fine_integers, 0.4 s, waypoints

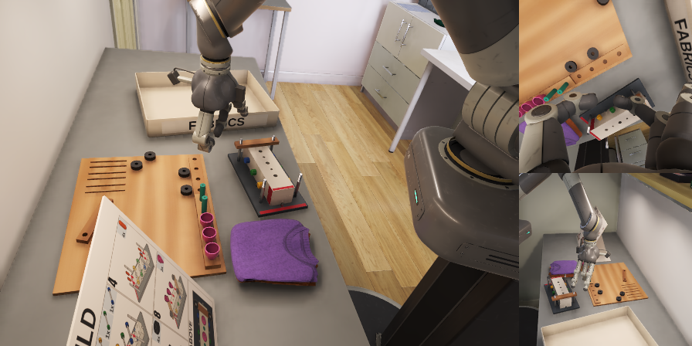R 568 -86 120, -2 -6 -100, -7 -100 6, 25, tips 0 -25 158, 30 125 157, 0 23 160, -30 124 157. Camera 367 574 588, 10 -77 -62, -96 -23 14
56828,-8596,11953,30791,-1117,-217,2453,0,-2500,15831,3034,12505,15671,0,2283,16038,-3034,12442,15718

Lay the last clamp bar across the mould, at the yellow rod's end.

62883,-420,11676,29587,-8515,-361,2478,0,-2574,15840,3034,12502,15691,0,2294,16030,-3034,12463,15761
